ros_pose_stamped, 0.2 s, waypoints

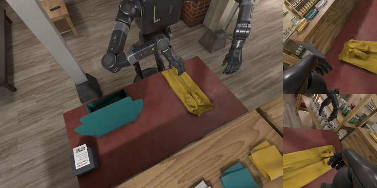R 387 -76 200, -1 1 -100, 79 62 -1, 47, tips 15 16 124, 21 78 126, 4 78 125, -12 78 122, -28 80 110. L 521 200 196, -1 -1 -100, -83 55 0, 48, tips 15 -15 124, 21 -78 125, 4 -78 125, -12 -78 121, -28 -80 109. Base. Camera 826 -492 932, -45 17 -88, 44 90 -5
right_pose: {position: {x: 0.3866, y: -0.0758, z: 0.2002}, orientation: {x: -0.437, y: -0.900, z: -0.001, w: 0.007}}
right_gripper: {position: 0.0474}
right_thumb: {thumb_x: 0.0151, thumb_y: 0.0157, thumb_z: 0.1244}
right_index: {index_x: 0.0208, index_y: 0.0781, index_z: 0.1256}
right_middle: {middle_x: 0.0044, middle_y: 0.0781, middle_z: 0.1252}
right_ring: {ring_x: -0.0122, ring_y: 0.0779, ring_z: 0.1219}
right_little: {little_x: -0.0278, little_y: 0.0803, little_z: 0.1095}
left_pose: {position: {x: 0.5213, y: 0.2002, z: 0.1963}, orientation: {x: 0.473, y: -0.881, z: 0.002, w: 0.009}}
left_gripper: {position: 0.0478}
left_thumb: {thumb_x: 0.0151, thumb_y: -0.0155, thumb_z: 0.1242}
left_index: {index_x: 0.0207, index_y: -0.0783, index_z: 0.1254}
left_middle: {middle_x: 0.0037, middle_y: -0.0782, middle_z: 0.1250}
left_ring: {ring_x: -0.0124, ring_y: -0.0782, ring_z: 0.1213}
left_little: {little_x: -0.0278, little_y: -0.0800, little_z: 0.1093}
base: {forward: 0.0000, left: 0.0000, turn_left: 0.000}

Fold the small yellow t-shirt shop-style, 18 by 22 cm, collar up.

right_pose: {position: {x: 0.4336, y: -0.0754, z: 0.1938}, orientation: {x: -0.452, y: -0.892, z: -0.008, w: 0.015}}
right_gripper: {position: 0.0479}
right_thumb: {thumb_x: 0.0149, thumb_y: 0.0151, thumb_z: 0.1244}
right_index: {index_x: 0.0209, index_y: 0.0785, index_z: 0.1254}
right_middle: {middle_x: 0.0036, middle_y: 0.0780, middle_z: 0.1255}
right_ring: {ring_x: -0.0130, ring_y: 0.0784, ring_z: 0.1226}
right_little: {little_x: -0.0278, little_y: 0.0805, little_z: 0.1095}
left_pose: {position: {x: 0.5448, y: 0.1788, z: 0.1869}, orientation: {x: 0.484, y: -0.875, z: 0.008, w: 0.017}}
left_gripper: {position: 0.0479}
left_thumb: {thumb_x: 0.0149, thumb_y: -0.0150, thumb_z: 0.1240}
left_index: {index_x: 0.0205, index_y: -0.0784, index_z: 0.1252}
left_middle: {middle_x: 0.0038, middle_y: -0.0778, middle_z: 0.1249}
left_ring: {ring_x: -0.0130, ring_y: -0.0779, ring_z: 0.1219}
left_little: {little_x: -0.0275, little_y: -0.0794, little_z: 0.1097}
